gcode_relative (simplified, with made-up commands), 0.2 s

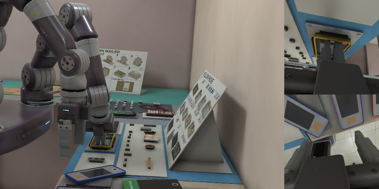R 354 -225 122, 0 0 -100, 0 -100 0, 94. L 335 114 28, -9 53 -85, -99 -16 0, 8. Base. Camera 694 -1142 455, -17 97 -19, 98 18 5

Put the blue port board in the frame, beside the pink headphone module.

T2 G91 G1 X0.4 Y0.2 Z-0.3 A0.1 B0.1 C0.0 S12.8
